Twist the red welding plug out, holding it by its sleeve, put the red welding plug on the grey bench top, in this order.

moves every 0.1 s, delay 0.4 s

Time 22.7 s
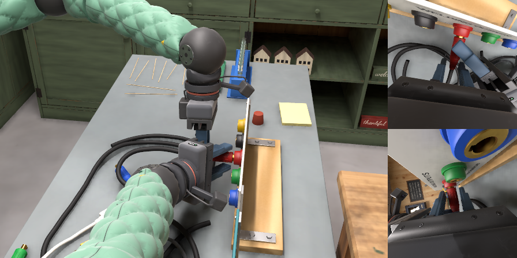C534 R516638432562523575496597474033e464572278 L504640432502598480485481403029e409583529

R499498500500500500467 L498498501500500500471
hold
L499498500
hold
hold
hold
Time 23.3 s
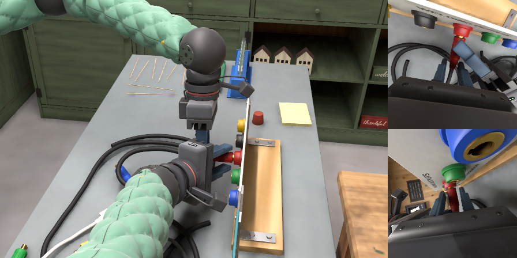C534 R516638432562523575496597474030e464572278 L504640432502598480485481403016e409583529

R498498500 L503498499
R498497501 L510499498499499500500
R498497501499500499500 L515499497498499499500
R498497501498500500500 L514499497497499498500
R498497502496500501500 L512498498494499498500
R498498502493500501500 L512498498491499498500
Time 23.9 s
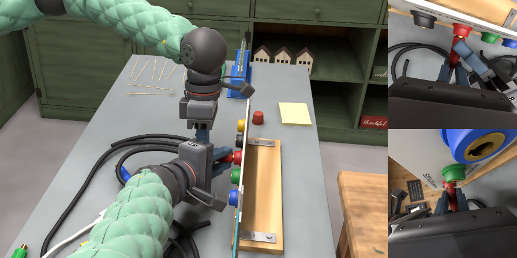C534 R516638432562523575496597474020e464572278 L504640432500598480486480403018e410584528

R497498502490499501500 L512498498489499498500
R497498501488499502500 L512498498485499498500
R498498500485499503500 L511498497482498498500
R498498500483499503500e489439544 L510498497481497498500
R498498500484499503500 L507498497481497498500
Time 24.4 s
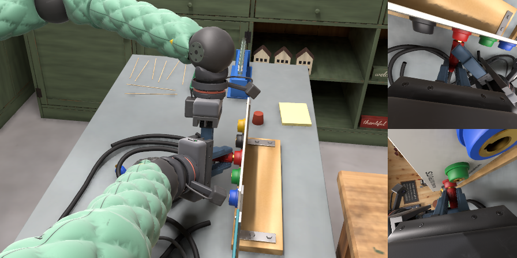C534 R516638432563531571495593464021e463558285 L505640432496596471486470405017e411589529

R498497499486500502500e488452545 L503498498483497498500
R499497499489500502500e491466536 L501498498487498498500
hold
L502498498
R499497498
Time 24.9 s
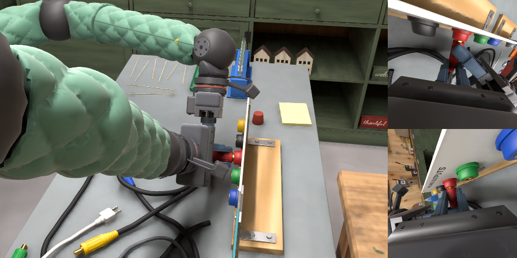C534 R516639432560554559491578438020e456526308 L505640431494582443488442419017e407606537

hold
R499497499 L500498499499499499510
L496498500499499499504
L494494504
L495486510500499499500
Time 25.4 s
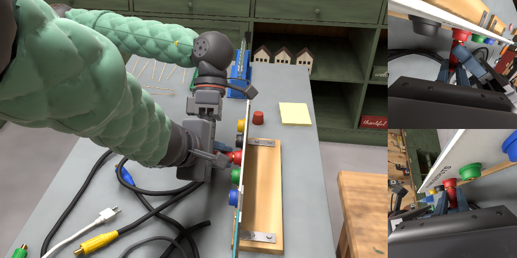C534 R516639432560556557491575435020e454523310 L505640431494579439488439422017e407609539

R499497499497501500500e503495513 L498478517
R499497499493500500500e499485524 L499473522501499499500
R499497499488500501500e492472540 L500470527503498496500
R499497498484501502500e486463556 L501469533505497493500
R499497498483501502500e489471550 L501470538507496492500
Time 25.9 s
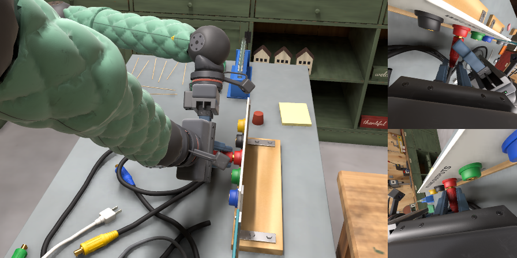C534 R516639432560557556490575434020e454521312 L504635435496579439489439422021e404606542

R499497499485500501500e500491525 L501475536507496492500
R499497498486500501500e509504510 L501477534507496492500
R499497497484500502500e513508508 L501478538508496492500
R499497498483500502500e515508511 L499479541507496492500
R498497498483500502500e516508515 L498482538506497493500
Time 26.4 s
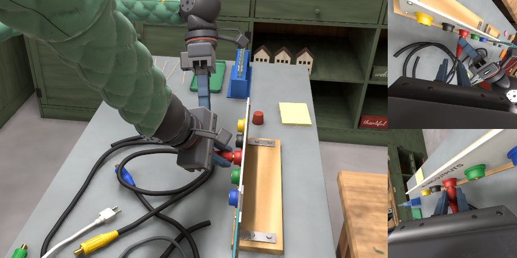C534 R516639432557573538488553416020e446506331 L505620454509584446487448416021e396594551

R498497498483500502500e518509516 L498486531505498495500
R498497498482500502500e519511517 L499489523504498496500
R498497498482500502500e520513519 L498493516502498497500
R498498498483500503500e521514519 L498497507
R498498497482500503500e523515521
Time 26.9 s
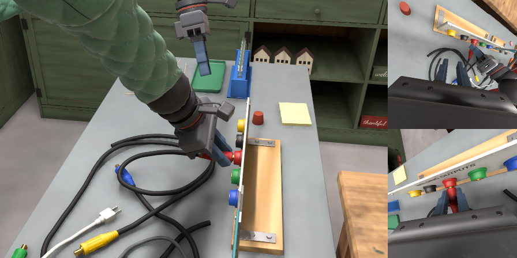C534 R516639432553583513486524404021e450508335 L506611474523588458486460409021e386585559

R498498497482500503500e524516522
R497497497482501503500e525518522 L498498499
R497497497482501503500e526520523
R497497497483500502500e525521522
R497498498486500502500e523522518
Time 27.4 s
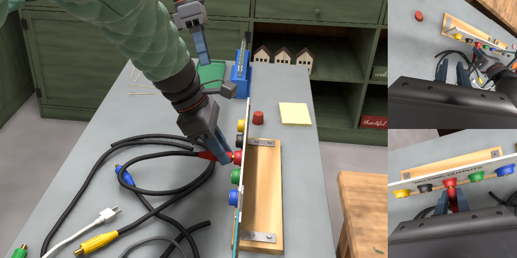C534 R516639431549586485486490401021e458513343 L506609478526588460487462408021e383584561

R497498498489501502500e521521513
R497498497493501501500e518519509
R496498497e515516501
R495498498503501500500e513518491
R493498498506501500500e512519486
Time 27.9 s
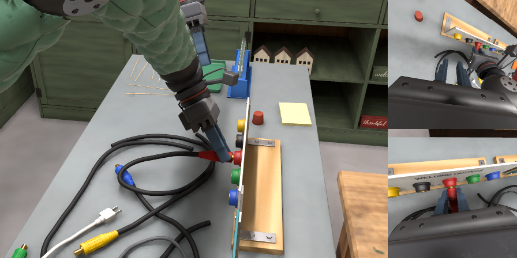C534 R516639431546580462487463408021e468522349 L506609478526588460487462408021e383584561

R492498498504501500500e512518490
R491498498e511514500
Re509510505
R491498499
hold
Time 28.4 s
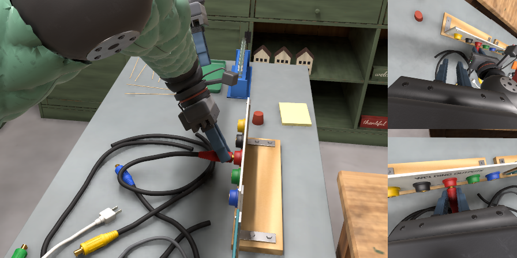C534 R516639431547581466487468406021e472529341 L506609478526588460487462408021e383584561

hold
R495498499498502502500e508509509
R498498500496502502500e512514511
R498498500491501502500e516517516
R498497499488501502500e517517522
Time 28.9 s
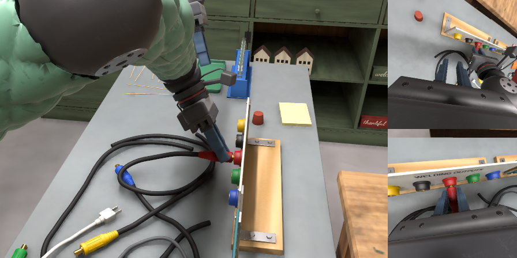C534 R515639431548581466487468406021e473530340 L506609478526588460487462408021e383584561

R498497500489501502500e514515521
R498498500492500501500e512515515
R497498500499500500500e513521500
R497498500506500499500e513525485
R495498500
